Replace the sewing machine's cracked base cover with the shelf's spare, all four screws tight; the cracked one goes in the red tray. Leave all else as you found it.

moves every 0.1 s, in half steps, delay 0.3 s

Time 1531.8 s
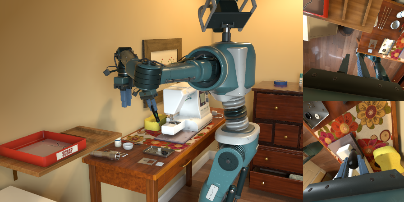C512 R499610705531595503438518577025e554542716 L470573573500600501547500588024e494531503

R502496500472418497500
R502498500466400497500
R500500498466396497500
R500500500466396497500
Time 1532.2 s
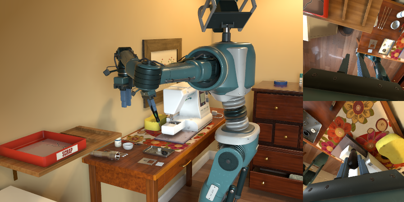C512 R499609705531595502442517580025e554542717 L470573573500600501547500588024e494531503

R502498500466396497500
R502498500464396497500
R500498500464396497500
R500500500464396497500
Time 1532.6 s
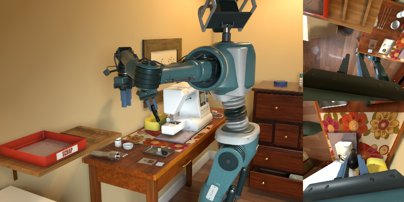C512 R499609705532595503407531520025e554543716 L470573573500600501547500588024e494531503

R500500502466396499500
R502500502466396499500
R500498502464396497500
R500500502464396497500
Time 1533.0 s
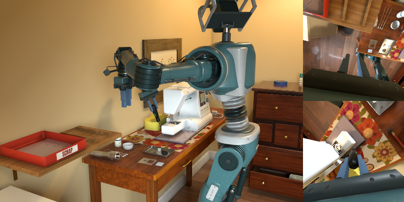C512 R500609705532595502424527442025e555543717 L470573573500600501547500588024e494531503

R500500500466396497500
R500500500466396497500
R498500502466396497500
R498500502464396497500
